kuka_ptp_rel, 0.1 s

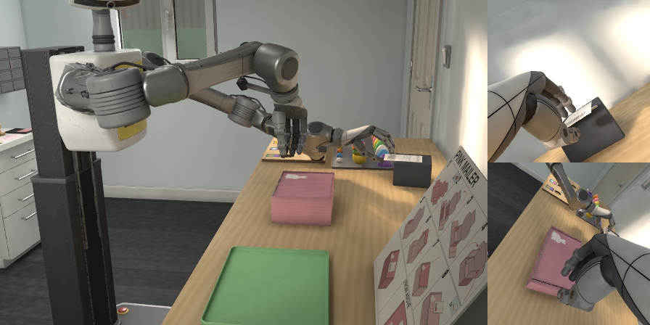R joints 70 70 -54 108 108 -69 -24, 619 -237 1042, -2 -9 -100, 25 96 -9, 22, tips 15 32 134, 25 69 135, 7 70 135, -11 70 131. L joints 52 39 -63 64 -47 -27 120, 890 185 923, 76 -11 -65, -64 9 -76, 27, tips 15 -29 134, 24 -72 136, 6 -72 135, -11 -73 131. Torso joints 694. Base. Camera 747 -1394 1347, -19 94 -28, 98 19 -3

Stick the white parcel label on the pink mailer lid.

L: PTP_REL {A1 0.07, A2 -0.10, A3 0.08, A4 -0.26, A5 -0.12, A6 0.16, A7 0.09}
